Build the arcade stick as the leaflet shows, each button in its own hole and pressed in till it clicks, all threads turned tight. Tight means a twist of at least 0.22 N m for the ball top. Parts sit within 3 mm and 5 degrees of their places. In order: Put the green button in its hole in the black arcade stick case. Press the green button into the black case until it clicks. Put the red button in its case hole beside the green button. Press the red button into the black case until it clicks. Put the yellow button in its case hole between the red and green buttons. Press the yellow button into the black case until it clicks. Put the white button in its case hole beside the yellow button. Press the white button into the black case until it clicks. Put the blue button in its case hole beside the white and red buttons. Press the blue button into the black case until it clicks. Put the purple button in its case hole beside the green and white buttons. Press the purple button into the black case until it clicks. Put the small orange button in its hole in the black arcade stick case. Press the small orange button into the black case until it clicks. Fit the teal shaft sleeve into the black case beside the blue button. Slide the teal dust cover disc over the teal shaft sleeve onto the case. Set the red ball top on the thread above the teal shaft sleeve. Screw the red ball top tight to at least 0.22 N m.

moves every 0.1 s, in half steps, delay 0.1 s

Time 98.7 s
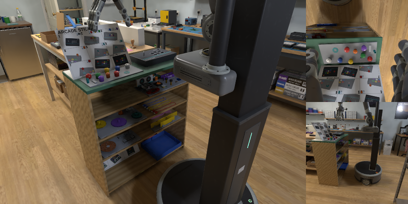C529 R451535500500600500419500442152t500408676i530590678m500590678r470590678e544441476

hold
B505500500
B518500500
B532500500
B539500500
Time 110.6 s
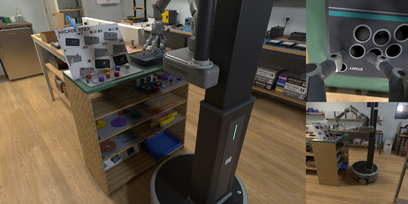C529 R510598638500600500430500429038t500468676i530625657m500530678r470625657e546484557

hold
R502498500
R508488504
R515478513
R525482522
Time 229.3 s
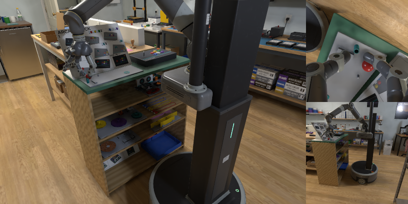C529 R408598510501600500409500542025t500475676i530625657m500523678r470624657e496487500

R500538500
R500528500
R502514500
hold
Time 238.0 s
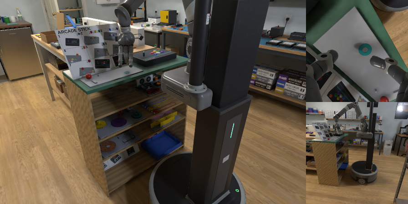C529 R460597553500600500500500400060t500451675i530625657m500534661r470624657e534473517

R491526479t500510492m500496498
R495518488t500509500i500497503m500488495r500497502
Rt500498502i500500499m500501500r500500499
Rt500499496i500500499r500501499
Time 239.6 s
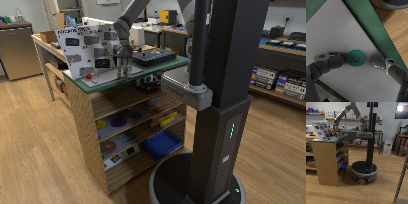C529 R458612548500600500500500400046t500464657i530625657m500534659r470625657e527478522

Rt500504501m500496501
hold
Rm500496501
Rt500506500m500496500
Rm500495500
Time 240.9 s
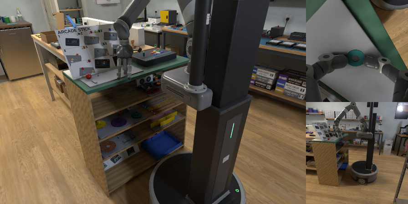C529 R458612548500600500500500400027t500470658i530625657m500521660r470625657e527478522

Rt500504499i500493506m500497498r500495505
Rr500493506
Rt500505499i500493506m500495498r500492507
Ri500492506r500492506
Ri500492506
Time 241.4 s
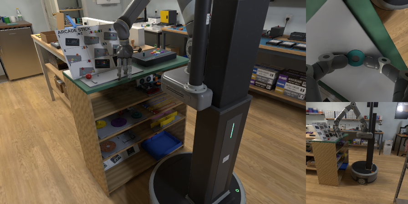C529 R458612548500600500500500400027t500471657i530619662m500522659r470617664e527478522

Ri500492506r500496503
R500498500i500492505r500495503
R500490500
R502480502i500496503r500498501
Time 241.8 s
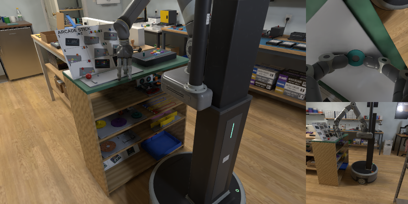C529 R458612548500600500500500400027t500472658i530610669m500522660r470612668e528478522

R504472504i500495503r500496502
R505462512500502500500
R510450527500510500500i500500499r500495503
R519442543500516500500i500500499r500495503
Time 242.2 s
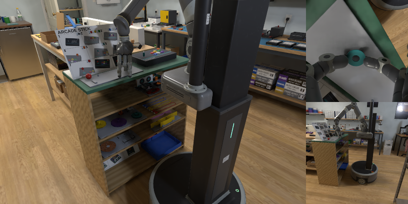C529 R459606549500600500500500400027t500472658i530603673m500522660r470606671e530476520

R528440562500522500500i500499500
R533448576498528500500i500496502
R535458586498530498500
R536470590500532498500
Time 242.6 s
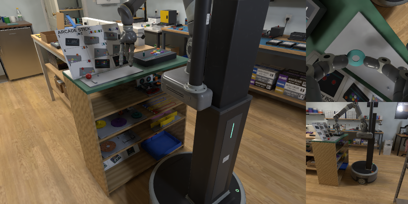C529 R464593562499600500483500401027t500472658i530602673m500522660r470602673e536473517

R538480591500532500500
R542488593500532500500
R540494593502530498500
R538502589502526498500
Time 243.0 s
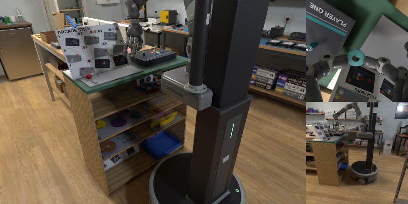C529 R473588582499600499460499408027t500472658i530600674m500522660r470601674e538475523

R535508582502522500500
R530512568500516500500
R523514552500508500500
R512512531502504500500
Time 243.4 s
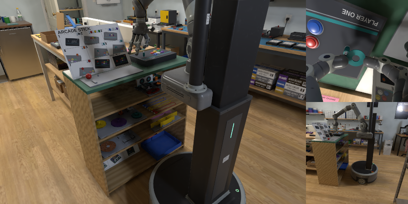C529 R481590600500600499445499417027t500472658i530600674m500522660r470601674e539480531

hold
R502500500
hold
hold
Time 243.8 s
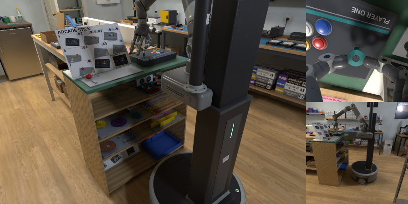C529 R483591604500600500443500418027t500472658i530600674m500522660r470601674e539482534

R498508500
R498514500
R498518500
R500518498
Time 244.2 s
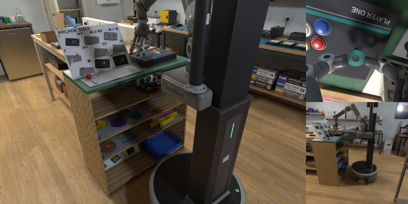C529 R483593604500600500443500418027t500472658i530600674m500522660r470601674e538482534

R500518498
R500518500
R500520500
R500522500
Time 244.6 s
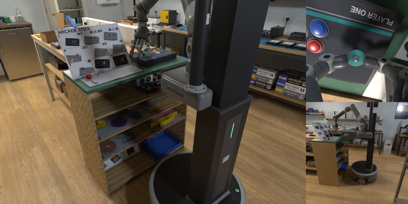C529 R483597604500600500443500418027t500472658i530600674m500522660r470601674e538484535

R500524500
R500522500
R500514500
hold
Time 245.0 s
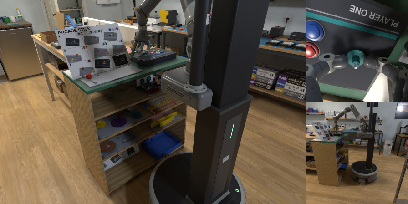C529 R483602604500600500443500418027t500472658i530600674m500522660r470601674e537485537

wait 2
Rt500502499m500497499
Rt500500501m500499500
Rt500498500m500502500
Rt500497500m500503500
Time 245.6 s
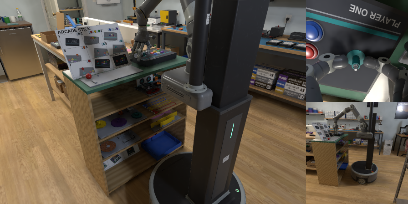C529 R483602604500600500443500418027t500472658i530600674m500522660r470601674e537485537

Rt500494500i500505498m500508500r500504498
Rt500492500i500514492m500511500r500513491
Rt500494500i500516490r500515490
Ri500515490r500515490
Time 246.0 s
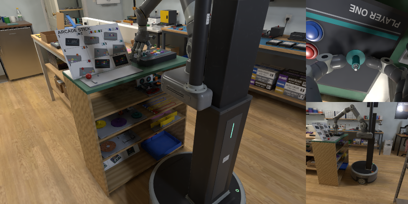C529 R483602604500600500443500418038t500467658i530605671m500529660r470605671e537485537

R494482494i500512491r500512491
R487452485i500508493r500508493
R470436468i500505495
R449442447500498500500r500503497
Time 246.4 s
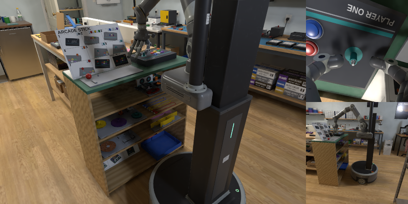C529 R481598603500600500443500418047t500463658i530622659m500534660r470621660e537483535

R432456430500496500500i500505496
R427466423500496500500t500501500i500505496
R425476421498494498500
R425484421498494498500i500503497
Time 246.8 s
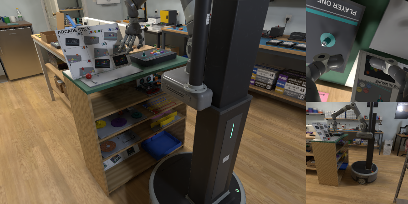C529 R467587589499600501445500416047t500463658i530621660m500534660r470624657e534478526

R425490421500494500500
R425492419500494502500
R425496421498494500500
R423502421498494500500
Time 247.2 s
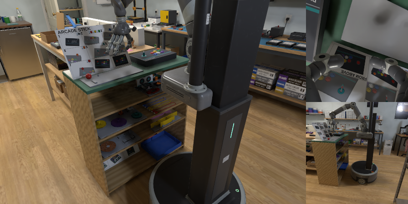C529 R451584571500600501449500414047t500464658i530624657m500534660r470624657e528478521

R423506421500494500500
R425508419500494502500
R425514419500494502500
R425518423500494500500
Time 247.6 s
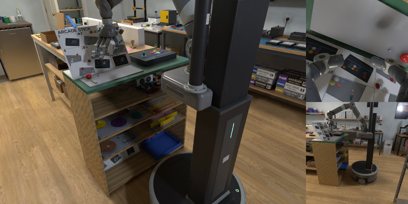C529 R433585553500600500453500412047t500464658i530624657m500534660r470624657e518480519

R425524423500494500500
R427532423500496502500
R434538430500496502500
R440542436500496502500
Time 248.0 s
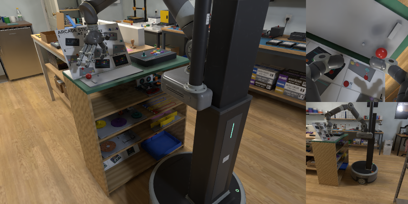C529 R417591536501600500456500410047t500464658i530624657m500534660r470624657e506486517

R453544449
R468538466500498502500
R481526483
R492510494
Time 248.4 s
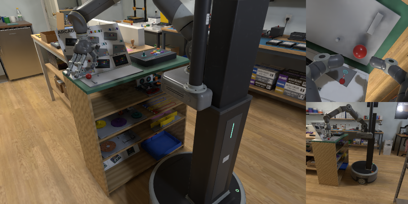C529 R406600525501600500458500409047t500464658i530624657m500534660r470624657e496493515

R500502498
hold
hold
R500518500
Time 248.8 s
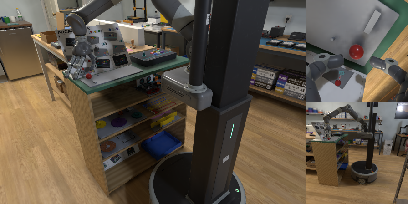C529 R405601524500600500458500409047t500464658i530624657m500534660r470624657e495494515

R502536500e493516514
R502538500
R500528502
R500522500
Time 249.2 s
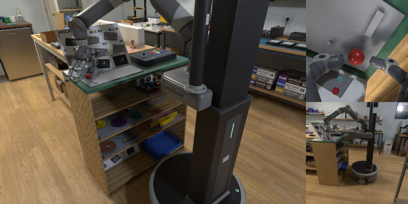C529 R405607524500600500458500409047t500464658i530624657m500534660r470624657e494496517

R500520500
hold
R502502500
hold
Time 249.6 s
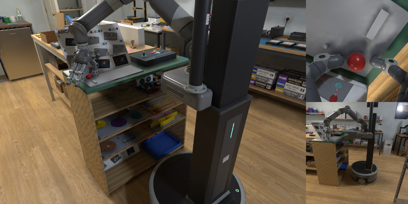C529 R405611524500600500458500409047t500464658i530624657m500534660r470624657e493498517

hold
Rt500503500m500496500
Rt500510500m500495500
Rm500495500
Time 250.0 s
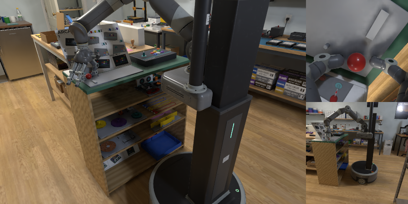C529 R405611524500600500458500409044t500465658i530624657m500533660r470624657e493498517

R500500500t500506500m500495500
Rt500503500m500495500
Rt500498499m500499499
Rt500503498i500497502m500493497r500498502
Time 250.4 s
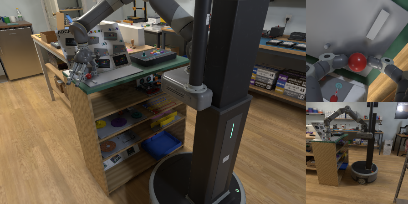C529 R405611524500600500458500409032t500472659i530624657m500527660r470624657e493498517

Rt500509495i500493506m500484492r500495505
R500496500t500514493i500493506m500477488r500493506
R500478500i500492506m500481491r500492506
R502454500t500513495i500492506m500482493r500492506
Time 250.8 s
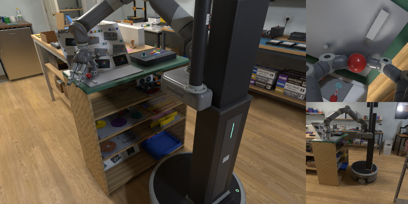C529 R405611524500600500458500409027t500473657i530618662m500524658r470619662e493498517

R510426497500506500500t500511496i500492506m500484494r500492506
R520408495500512500500t500510497i500492505m500485495r500492505
R532400500500520500500t500508497i500492505m500487495r500492505
R544402507500526498500t500507498i500492505m500489496r500492505
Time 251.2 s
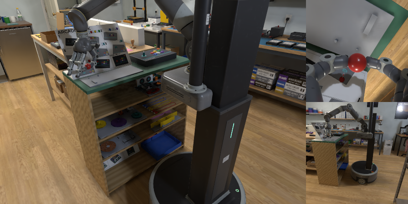C529 R408594523499600500453500412028t500474657i530608669m500525659r470609669e499490514

R555408518500530498500t500505498i500492505m500490496r500492505
R565416524498532498500t500504499i500492504m500492497r500492505
R574424533498534498500m500493497r500494503
R580436539498536498500t500503499m500494498
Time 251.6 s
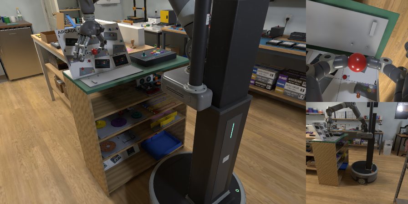C529 R421574527499600500434500425028t500473657i530599675m500525660r470600674e512479509

R581448545500538498500i500497501
R581458551500538498500i500497501r500498501
R581468555498538498500r500497501
R581476557498538498500
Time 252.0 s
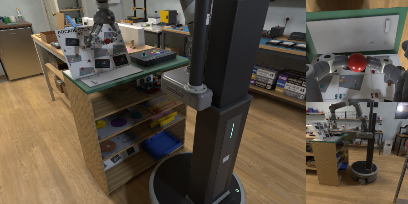C529 R439563537499600500415499447029t500473658i530595676m500525660r470597676e527470503

R578484559500538498500
R578492561500538498500
R574498565500536498500
R572504569500536498500
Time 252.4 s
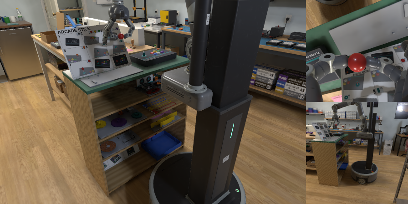C529 R456560550499600500404499474029t500473658i530595676m500525660r470594676e536467499

R570512571500538498500
R567518574500538498500
R563528580500536498500
R559536584500536500500
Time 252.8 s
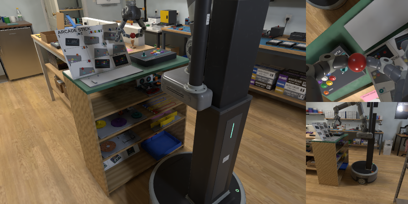C529 R471563566500600500400500502029t500473658i530595676m500525660r470595676e539466500

R551544585500534500500
R541548587502534500500
R528558588502532500500
R521564583502528500500
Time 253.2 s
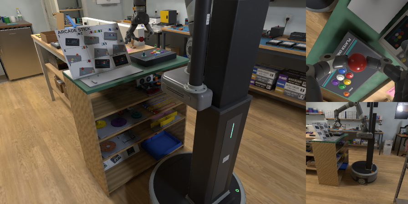C529 R482573585500600499404500529029t500473658i530594676m500525660r470595676e538470510

R509562577502524500500
R500556566502518500500
R493546550502510500500
R492534534
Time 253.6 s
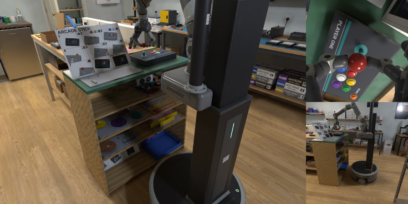C529 R484587601500600499410501544029t500473658i530594676m500525660r470595676e533478524

R493516516
R498504504
hold
hold
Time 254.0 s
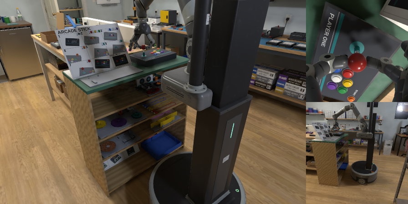C529 R483590605500600500411500545029t500473658i530594676m500525660r470595676e531481529

R500508500
R500516498
R500518498
R500514500
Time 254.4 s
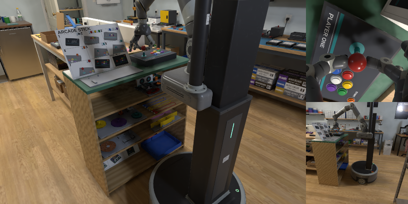C529 R483592604500600500410500545029t500473658i530594676m500525660r470595676e531481529

R500512500
R500510500
hold
R500502500
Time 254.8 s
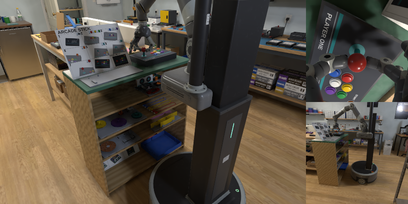C529 R483595604500600500410500545029t500473658i530594676m500525660r470595676e530482530

Rt500505498m500493497
hold
R500502500500508500500m500492497
R500502500500544500500
R500502500500580500500t500505498m500492497
R500500500500596500500
